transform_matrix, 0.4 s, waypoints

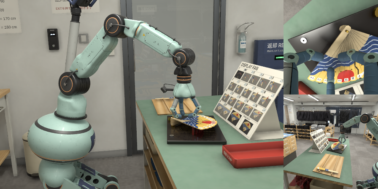R 437 -335 78, 0 -1 -100, 89 47 0, 35, tips 0 -25 132, 22 13 133, -22 13 133. Base. Camera 110 -1499 452, 12 97 -22, 99 -13 -3
matrix: -0.465 0.885 0.001 0.437 0.885 0.465 -0.007 -0.335 -0.007 -0.002 -1.000 0.078; gripper: 0.035; thumb: 0.000 -0.025 0.132; index: 0.022 0.013 0.133; middle: -0.022 0.013 0.133
base: 0.000 0.000 0.000

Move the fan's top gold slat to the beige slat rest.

matrix: -0.464 0.886 0.005 0.440 0.886 0.464 -0.005 -0.333 -0.007 0.002 -1.000 0.065; index: 0.023 0.012 0.133
base: -0.001 0.000 0.000
